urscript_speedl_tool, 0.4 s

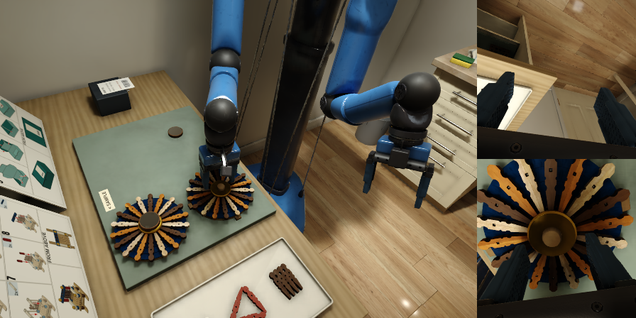R -7 625 523, 0 100 0, -92 0 -39, 66. L 381 492 398, 5 91 -40, 78 -29 -55, 94. Base. Camera 693, 6 72 70, 100 -8 0

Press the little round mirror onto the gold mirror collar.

speedl(in_tool([-0.219, 0.042, -0.004, 0.00, 0.00, 0.00]), a=5) # right
rq_move(77) # right
speedl(in_tool([0.000, 0.000, 0.000, 0.00, 0.00, 0.00]), a=5) # left
rq_move(0) # left
set_base([0.000, 0.000, 0.000])
